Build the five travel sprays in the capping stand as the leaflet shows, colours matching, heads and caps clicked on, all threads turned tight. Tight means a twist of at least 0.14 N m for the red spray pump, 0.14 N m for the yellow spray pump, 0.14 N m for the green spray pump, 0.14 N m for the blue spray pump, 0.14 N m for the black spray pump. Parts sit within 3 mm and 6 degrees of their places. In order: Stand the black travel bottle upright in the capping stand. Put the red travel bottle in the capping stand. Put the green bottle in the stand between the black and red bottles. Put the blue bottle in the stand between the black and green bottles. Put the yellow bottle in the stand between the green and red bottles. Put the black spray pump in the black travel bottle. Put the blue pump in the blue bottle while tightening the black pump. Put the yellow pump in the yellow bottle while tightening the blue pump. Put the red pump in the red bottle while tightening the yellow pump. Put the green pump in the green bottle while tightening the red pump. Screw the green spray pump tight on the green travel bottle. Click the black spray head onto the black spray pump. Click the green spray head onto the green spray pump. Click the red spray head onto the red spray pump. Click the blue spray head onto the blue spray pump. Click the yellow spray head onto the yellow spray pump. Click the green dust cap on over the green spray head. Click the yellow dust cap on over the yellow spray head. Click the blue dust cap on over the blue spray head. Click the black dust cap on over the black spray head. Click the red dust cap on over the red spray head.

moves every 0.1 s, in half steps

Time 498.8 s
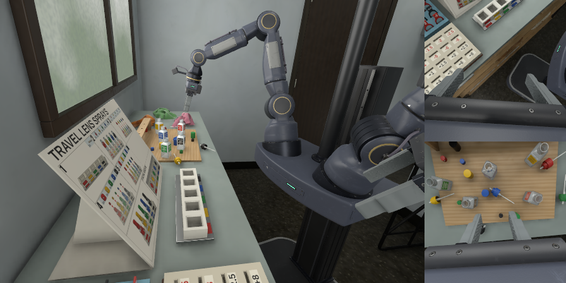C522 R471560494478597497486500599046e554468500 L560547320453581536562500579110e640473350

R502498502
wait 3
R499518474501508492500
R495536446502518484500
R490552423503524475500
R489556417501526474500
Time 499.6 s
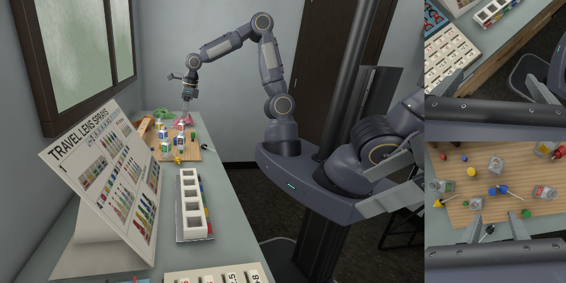C522 R469566485488599500497500600046e544471499 L561546320453581536562500579110e640473350

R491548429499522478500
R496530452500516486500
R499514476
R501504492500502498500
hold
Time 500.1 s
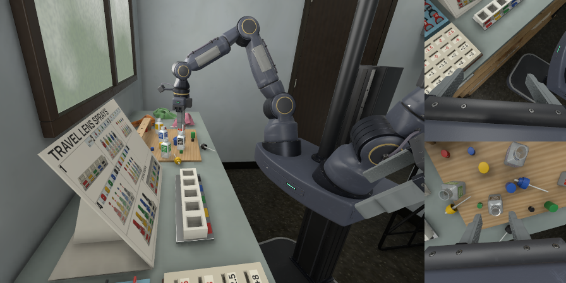C522 R468574473500600501509499600046e532475495 L560547320453581536562500579110e641473350

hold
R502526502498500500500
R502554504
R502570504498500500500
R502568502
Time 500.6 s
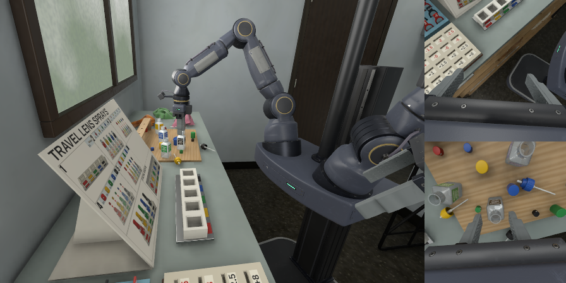C522 R468583474500600500509500600046e527478495 L560547320453581536562500579110e640473350

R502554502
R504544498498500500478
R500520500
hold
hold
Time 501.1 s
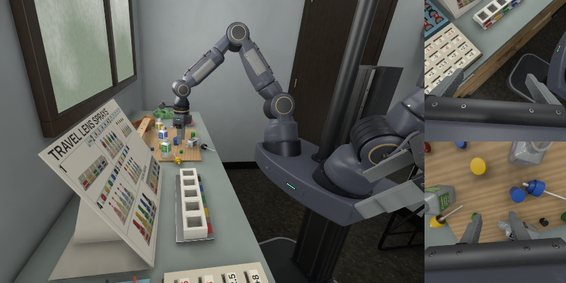C522 R468592474500600499509501600046e523481494 L560547320453581536562500579110e641473350

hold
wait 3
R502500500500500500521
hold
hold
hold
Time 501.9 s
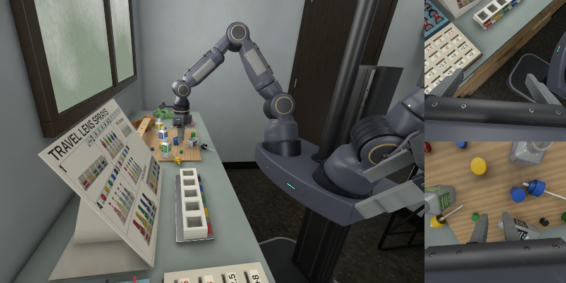C522 R468592474500600499509501600024e523481494 L560547320453581536562500579110e640473350

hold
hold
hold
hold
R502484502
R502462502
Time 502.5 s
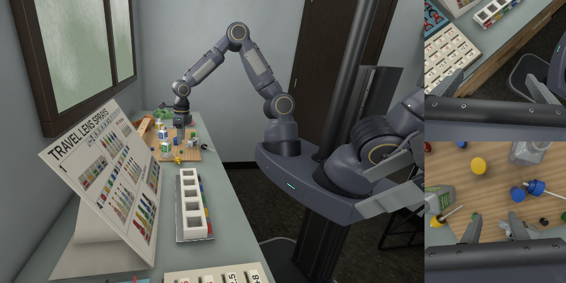C522 R468591474500600499509501600045e523480494 L560547320453581536562500579110e640473350

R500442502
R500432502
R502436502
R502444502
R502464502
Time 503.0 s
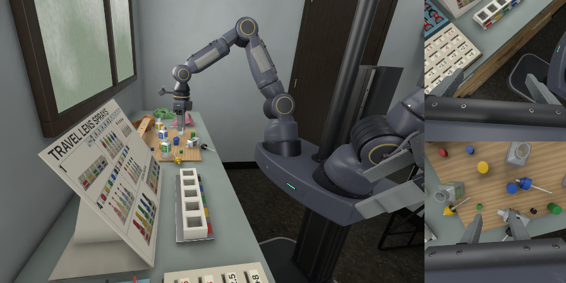C522 R468576474500600499509501600045e531475495 L561547320453581536562500579110e640473350

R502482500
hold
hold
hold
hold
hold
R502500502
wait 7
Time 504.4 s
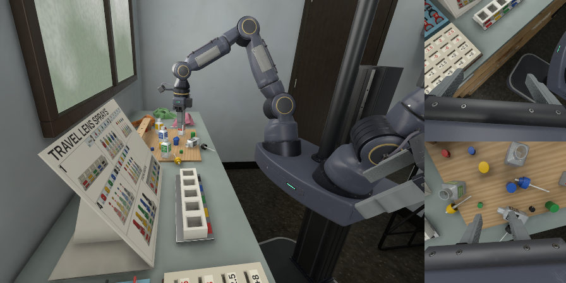C522 R468574474500600499509501600045e532475495 L560547320453581536562500579110e640473350

R504502503501524504500
R507506507503552510500
R512510513506574513500
R514512514508586515500
R516514516510594513500
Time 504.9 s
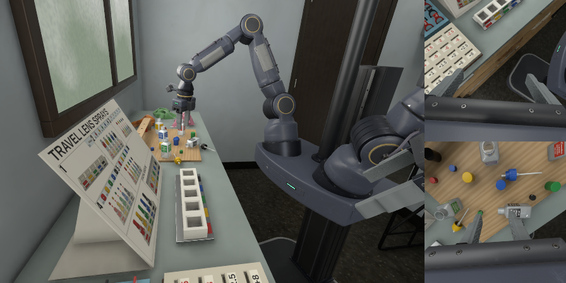C522 R470576476492600505553500585045e535473493 L561547320453581536562500579110e640473350

R516514516512596513500
R516514516513596510500
R520514518515596508500e483502474
R522512517517596504500
R522512515516594502500
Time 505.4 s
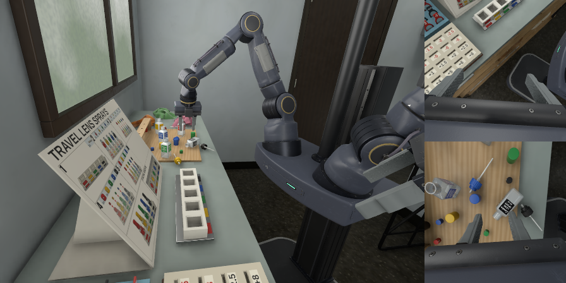C522 R474580480497597523599499514045e532472486 L561547320453581536562500579110e640473350

R522512513516590500500
R524512513516584498500
R519508510512566497500
R513504506508546497500
R508502503504526499500
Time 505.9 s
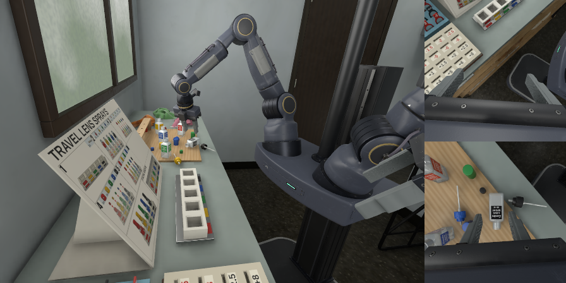C522 R479583482517594531587500451045e525476479 L560547320453581536562500579110e640473350

hold
R502500502
hold
hold
hold
R502522500
